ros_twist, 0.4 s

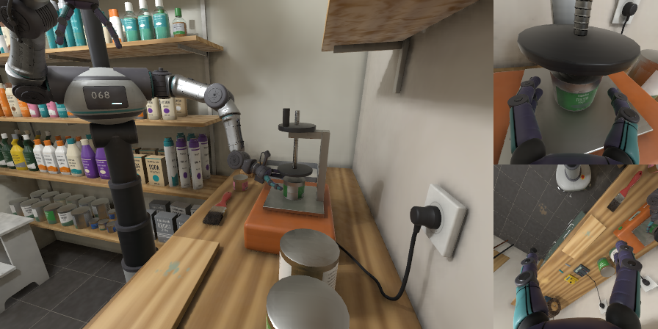R 358 0 1395, 0 0 -100, 0 100 0, 83, tips 0 -50 96, 8 49 97, -8 49 97. L 457 425 1031, 85 46 -26, 48 -88 0, 75, tips 0 43 97, 8 -44 97, -8 -43 97. Camera 950 28 1300, -83 45 -32, 48 88 -2

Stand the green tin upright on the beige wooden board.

right_twist: {linear: {x: 0.000, y: 0.000, z: 0.000}, angular: {x: 0.00, y: 0.00, z: 0.00}}
right_gripper: {position: 0.083}
right_thumb: {thumb_x: 0.000, thumb_y: 0.000, thumb_z: 0.000}
right_index: {index_x: 0.000, index_y: 0.000, index_z: 0.000}
right_middle: {middle_x: 0.000, middle_y: 0.000, middle_z: 0.000}
left_twist: {linear: {x: 0.041, y: 0.024, z: -0.014}, angular: {x: 0.00, y: 0.00, z: 0.00}}
left_gripper: {position: 0.069}
left_thumb: {thumb_x: 0.000, thumb_y: 0.002, thumb_z: -0.004}
left_index: {index_x: 0.000, index_y: 0.001, index_z: -0.004}
left_middle: {middle_x: 0.000, middle_y: 0.001, middle_z: -0.004}
